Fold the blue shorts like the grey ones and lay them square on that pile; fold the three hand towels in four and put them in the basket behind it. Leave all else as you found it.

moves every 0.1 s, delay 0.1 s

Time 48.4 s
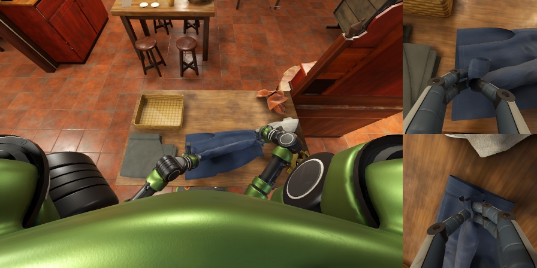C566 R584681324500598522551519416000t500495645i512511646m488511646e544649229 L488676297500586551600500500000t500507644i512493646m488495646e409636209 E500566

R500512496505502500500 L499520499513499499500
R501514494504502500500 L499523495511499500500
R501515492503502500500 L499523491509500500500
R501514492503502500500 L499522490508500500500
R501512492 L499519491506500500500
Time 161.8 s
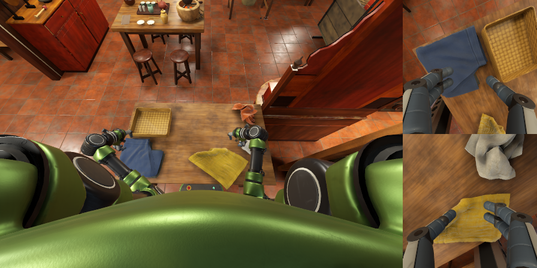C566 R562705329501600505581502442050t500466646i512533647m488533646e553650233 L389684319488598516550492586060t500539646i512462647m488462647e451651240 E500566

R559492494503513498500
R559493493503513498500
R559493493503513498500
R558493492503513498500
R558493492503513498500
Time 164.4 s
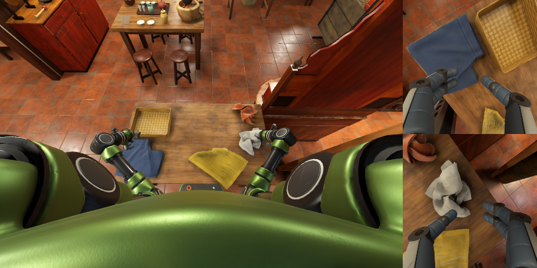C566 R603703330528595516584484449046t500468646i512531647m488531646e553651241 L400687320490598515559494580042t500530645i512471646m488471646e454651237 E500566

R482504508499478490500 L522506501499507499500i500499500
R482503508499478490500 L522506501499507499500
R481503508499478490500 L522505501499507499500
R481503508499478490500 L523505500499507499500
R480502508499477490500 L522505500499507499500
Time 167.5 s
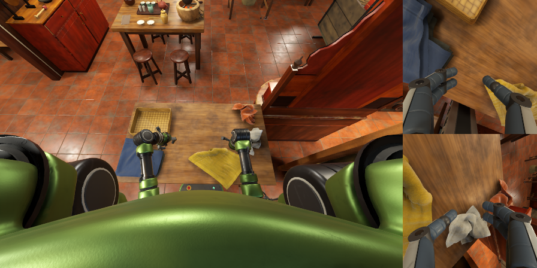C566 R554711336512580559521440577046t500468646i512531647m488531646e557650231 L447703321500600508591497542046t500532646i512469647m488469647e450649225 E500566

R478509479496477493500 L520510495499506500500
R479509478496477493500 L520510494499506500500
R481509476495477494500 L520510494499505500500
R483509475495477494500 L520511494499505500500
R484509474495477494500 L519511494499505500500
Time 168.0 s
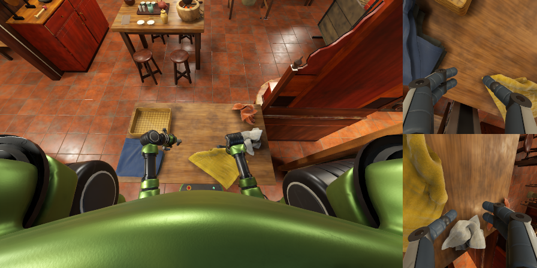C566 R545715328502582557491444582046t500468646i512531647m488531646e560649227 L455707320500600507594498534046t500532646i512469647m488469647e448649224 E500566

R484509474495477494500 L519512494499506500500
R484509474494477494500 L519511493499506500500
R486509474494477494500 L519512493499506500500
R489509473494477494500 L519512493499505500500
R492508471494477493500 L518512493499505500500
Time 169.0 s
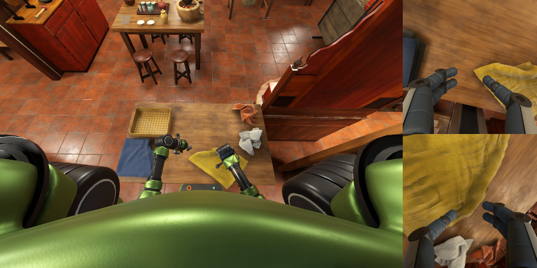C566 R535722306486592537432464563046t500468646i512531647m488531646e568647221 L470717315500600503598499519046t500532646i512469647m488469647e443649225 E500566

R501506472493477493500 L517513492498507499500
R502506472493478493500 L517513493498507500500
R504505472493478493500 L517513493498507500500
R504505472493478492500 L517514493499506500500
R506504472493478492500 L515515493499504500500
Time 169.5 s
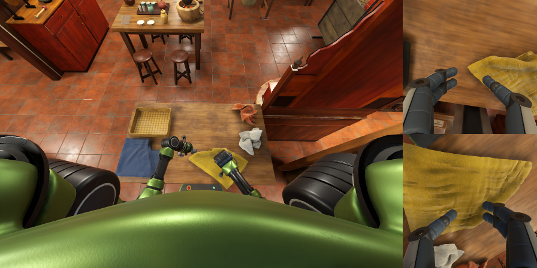C566 R536725293486596522410478538046t500468646i512531647m488531646e575645218 L478723312500600501600500508046t500532646i512469647m488469647e442650228 E500566

R507504473493478492500 L514516494
R510503474492478492500 L513517494500501500500
R512502475492478492500 L512517494500501500500
R513501476492478491500 L510517495
R513503476493479492500 L508515496500501501500
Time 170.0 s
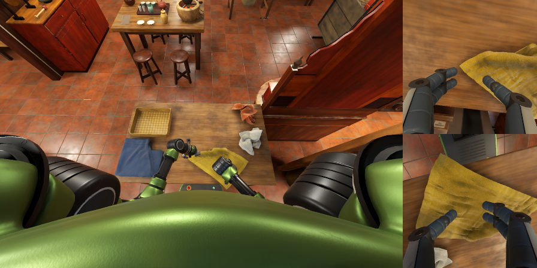C566 R539727283491599509401490512046t500468646i512531647m488531646e580644218 L483729310500600500600500505046t500532646i512469647m488469647e441650230 E500566

R510510476494482493500 L506514497
R507519477495486495500 L504512498
R502526479497491498500 L502512499
R499528483 L501510499
R498521490 L500508499
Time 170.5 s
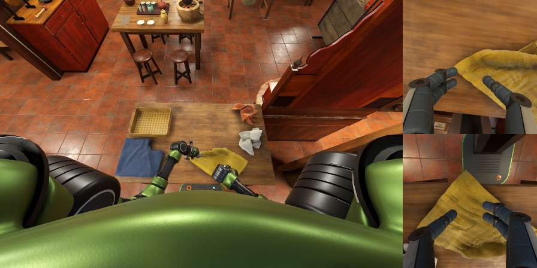C566 R543732274499600500401499489046t500468646i512531647m488531646e586643220 L486735309499600500600501504046t500532646i512469647m488469647e441650232 E500566

R498511495 L500504499
hold
hold
hold
hold
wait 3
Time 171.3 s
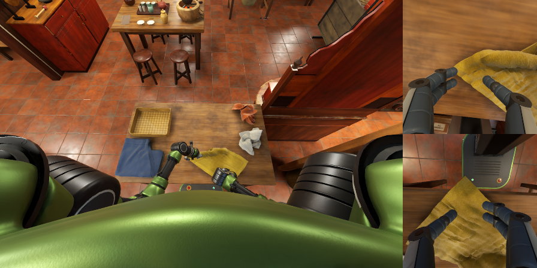C566 R542737271499600500401499487046t500468646i512531647m488531646e587643222 L486737309499600500600501504046t500532646i512469647m488469647e441650232 E500566

R499499500
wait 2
R500504500 L500503500
R501508499 L500507500
R502511498500499501500 L500511500500500501500
R502512498 L500512501
R502512498 L500512501
R501511498 L500510501
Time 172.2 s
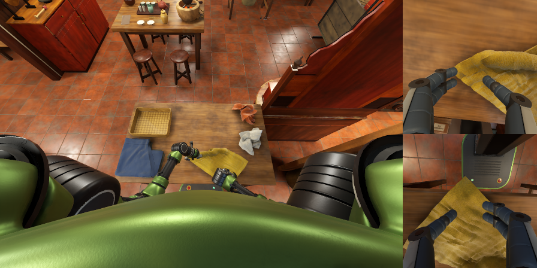C566 R543740271498600499401498487046t500468646i512531647m488531646e586643222 L486740309498600500600502504046t500532646i512469647m488469647e441650234 E500566

R501508498 L500508500
hold
hold
hold
hold
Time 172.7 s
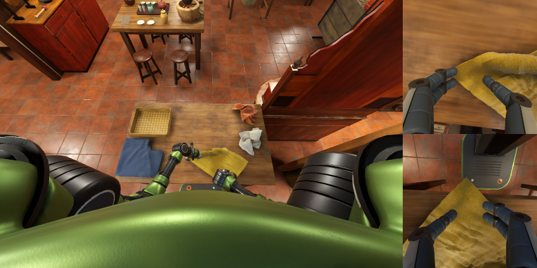C566 R543743270498600499401498486046t500468646i512531647m488531646e586643223 L486743309498600500600502504046t500532646i512469647m488469647e442651235 E500566

L499499499
hold
R499501499 L499501499
R499503499 L500503499
R499505500 L500505499
R500505500 L500505500
R500505500 L500505500
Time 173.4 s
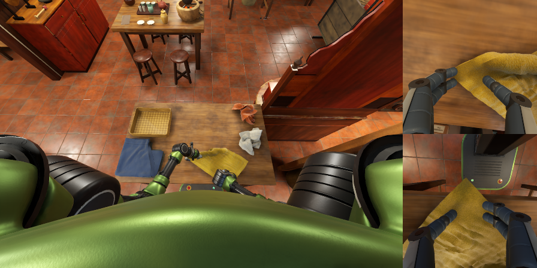C566 R543744270498600499401498486046t500468646i512531647m488531646e585644223 L486744309498600500600502504046t500532646i512469647m488469647e442651235 E500566

R500505499 L500505500
R500505499 L500505499
R500500499 L500500499
hold
R500499500500500500500
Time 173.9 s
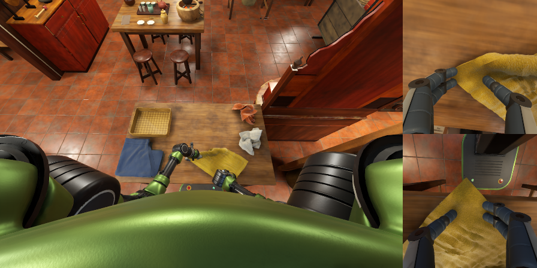C566 R543745270498600500401498486046t500468646i512531647m488531646e585644224 L486745309498600500600502504046t500532645i512469646m488469647e442651236 E500566

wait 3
Li500499500
R499501499t500501500
L499501500
L499502500
R500502500
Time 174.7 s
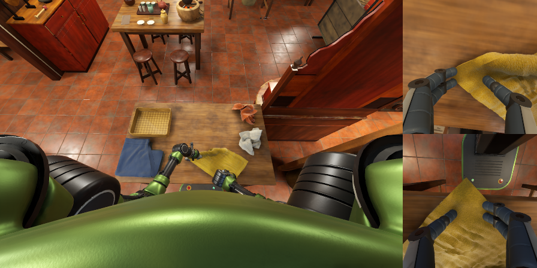C566 R543745270498600500401498486046t500468646i512531647m488531646e585644224 L486745309498600500600502504046t500532646i512469646m488469647e442651236 E500566

hold
hold
L500502500
Li500500501
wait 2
Rt500505500i500495500m500495500 Lt500495500i500505500m500505500
L500502499i500506500
R499502500t500505500i500495500
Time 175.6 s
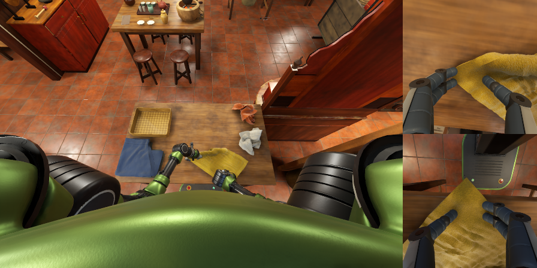C566 R543745271499600500401498486041t500470646i512528647m488528646e585644224 L486745309498600500600502504041t500529645i512471647m488471647e442651236 E500566

R498502500t500505500i500495500m500495500 L501502498t500495500i500506500m500505500
Rt500505500i500495500 Lt500495500i500506500m500505500
R498501501t500505500i500495500m500496500 L501502498t500495500i500506500m500505500
R498502501t500505500i500495500m500495500 Lt500495500i500506500m500505500
Rt500505500i500495500 L501502498t500495500i500506500m500505500
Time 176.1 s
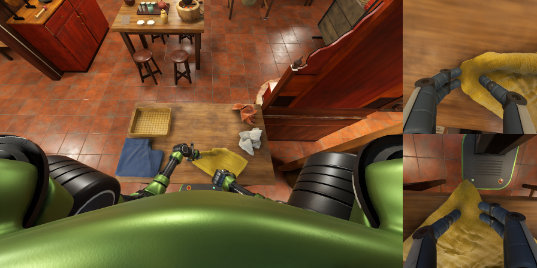C566 R543745271498600500401498486030t500476645i512523647m488524646e585644224 L486745309498600500600502504030t500524645i512478647m488477646e442651236 E500566

R498502501t500505500i500495500m500496500 Lt500495500i500505500
Rt500505500i500495500m500495500 L501502498t500495500i500505500m500504500
R498501501t500505500i500495500 Lt500495500i500505500m500504500
R498502501t500505500i500495500m500496500 L501502498t500495500i500505500m500504500
Rt500505500i500495500m500495500 Lt500495500i500505500m500504500
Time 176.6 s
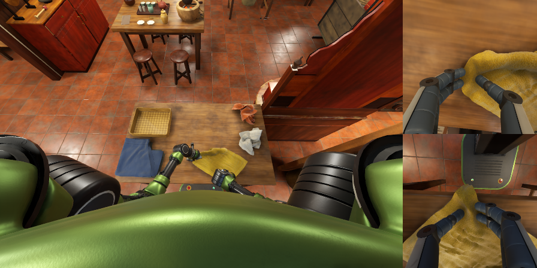C566 R542745271498600500401498486017t500483645i512516647m488518646e584644224 L487745308498600500600502504016t500518646i512485647m488483646e442651236 E500566

R498502501t500505500i500495500 L501502498t500495500i500505500m500504500
Rt500504500i500495500m500496500 Lt500495500i500505500m500504500
Rt500504500i500495500m500495500 L501503498t500495500i500505500m500504500
R499502501t500504500i500495500 Lt500495500i500505500m500504501
R499502501t500504500i500495500m500495500 L501502498t500494500i500505500m500504501
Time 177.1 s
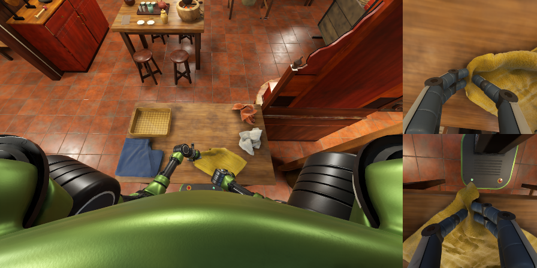C566 R542745271498600500401498486007t500488645i512510647m488513647e584645225 L488745308498600500600502505007t500513646i512490647m488487646e442651236 E500566

R499502501t500504500i500495500m500495500 Lt500499500i500506500m500505500
R498502501t500499500i500494500m500495500 L501503498i500506499m500506499
Ri500494500m500494500 L501503498i500502499m500507499
Rt500500499i500493499m500493499 L501503498m500507499
R499502502i500493499m500493499 L501502498t500495498i500504499m500503499
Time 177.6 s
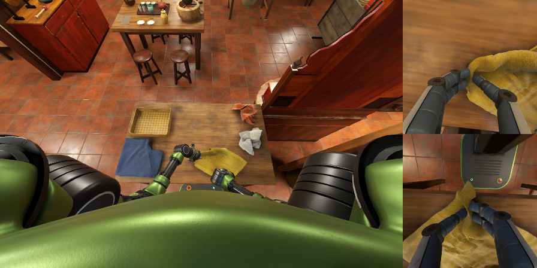C566 R541745272498600500401498486004t500486646i512506648m488508648e584645225 L488745308498600500600502505005t500513647i512492647m488491648e442651236 E500566

Rt500502500i500498499m500493499 L502502498t500482492i500514494m500512494
Rt500502499m500493499 L502503497t500471483i500523488m500521488
R500502501t500510496i500491496m500492496 Lt500465477i500528484m500526485
R499502501t500522489i500481491m500483491 L501502498
R499502501t500533480i500472484m500475484 L501502498
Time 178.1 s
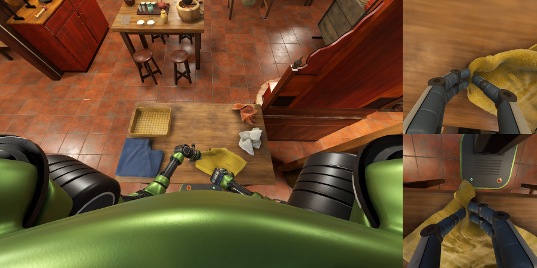C566 R541745272498600500401498486003t500485646i512505647m488506647e583645225 L489745307498600500600502504002t500512646i512493647m488492646e442651236 E500566

Rt500534479i500472483m500473484 L501502498
hold
hold
R499502501
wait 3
R500495502 L499496500500499499500
R500487505500499499500 L499487501500498499500
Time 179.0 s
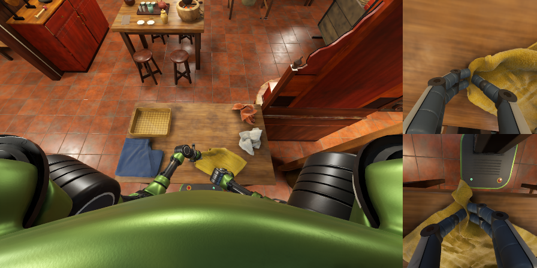C566 R540745272498600500401498486001t500486645i512503647m488505647e583645226 L489745307498600500600502504002t500511646i512493647m488492646e442651236 E500566

R500475509501498499500 L498475502500497499500
R501465511501497499500 L497465504500497499500
R501460514501497499500 L496460504500497499500
R501459516500497499500 L495459505500496499500
R500459519500495499500 L494459505500494499500
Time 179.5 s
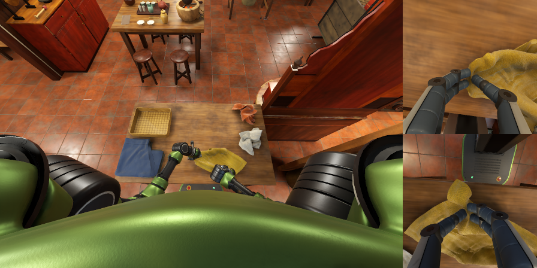C566 R540734276499600500401499483001t500486645i512503647m488506647e584644222 L488734308499600500600501508002t500512646i512494647m488492646e440650232 E500566

R500460521500492499500 L493460507500492499500
R500461522500490499500 L493461507500491499500
R500461523500490499500 L493462506500490500500
R500462523501490499500 L492462506500490500500
R500462524501490499500 L492462506500490500500
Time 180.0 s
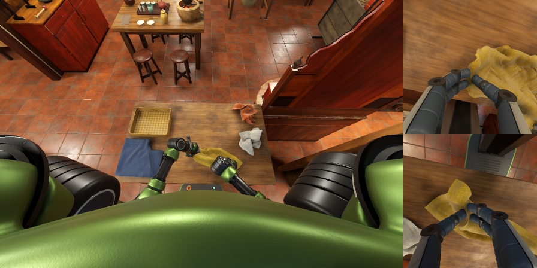C566 R541717285500600500404500472000t500486645i512502647m488506647e581644219 L485718311501600500598499520002t500511645i512494647m488492646e439649227 E500566

R499463525501490500500 L492462506500490500500
R499463526500490500500 L492463506500490500500
R499464527500490500500 L492464506500490500500t500467479
R499464528500489499500 L491465506500489500500
R498465529501488500500 L492466505500488500500
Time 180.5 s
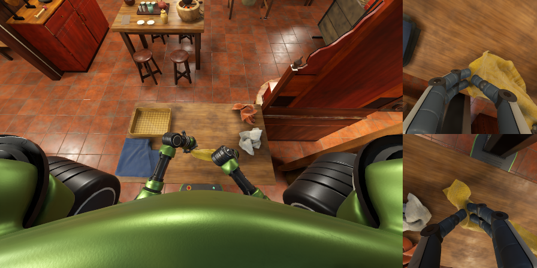C566 R540702296500600500409500459000t500487645i512502647m488506647e576645219 L482702314501600500594499534000t500510645i512494646m488492646e440649225 E500566

R498466529501488500500 L492466505500487500500i500526485
R498467530501487500500 L492467504499487501500
R497467531500487499500 L492467504500487501500
R497467531500487499500 L492467504500487500500
R497468531500487500500 L492469504500487500500
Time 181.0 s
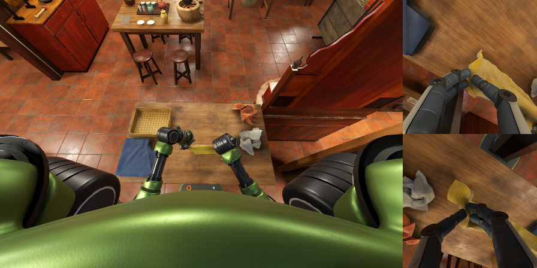C566 R539688309500600500418500443000t500487645i512502646m488506647e569648225 L479688316500600500587500550000t500510645i512494646m488492646e440649226 E500566

R498473526500489500500 L493473503500489500500
R498479520501491500500 L494479502500491500500
R499487512t500532480 L497487501
hold
hold
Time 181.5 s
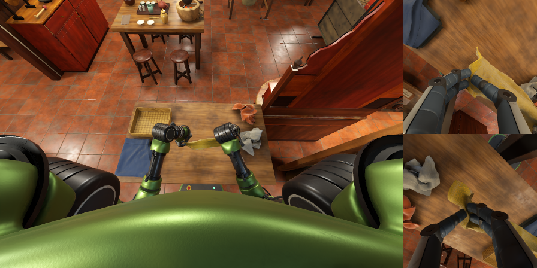C566 R538679318500600500426500433000t500487645i512502646m488506647e563650233 L477679317501600500579499561000t500510645i512494646m488492646e441649226 E500566

hold
hold
hold
hold
R500500498
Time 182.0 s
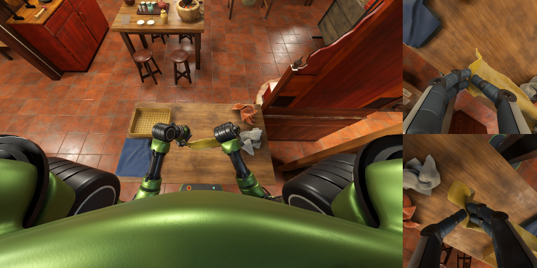C566 R538679318500600501426500433000t500487645i512502646m488506647e562650233 L477679317501600500579499561000t500510645i512494646m488492646e441649227 E500566

hold
hold
hold
hold
hold
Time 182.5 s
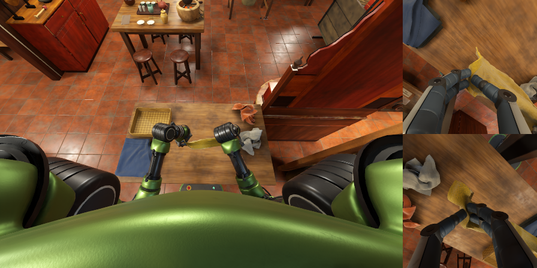C566 R538679318500600501426500433000t500487645i512502646m488506647e563650233 L477679317501600500579499561000t500510645i512494646m488492646e441649227 E500566

hold
hold
hold
hold
hold
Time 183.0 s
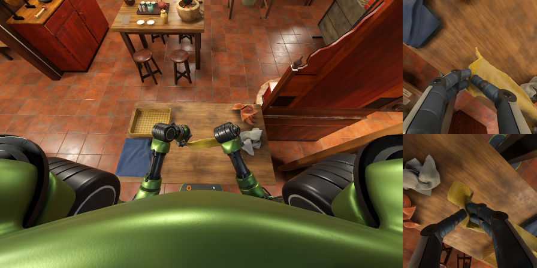C566 R538679318500600501426500433000t500487645i512502646m488506647e563650233 L477679317501600500579499561000t500510645i512494646m488492646e441649227 E500566

hold
hold
hold
hold
hold
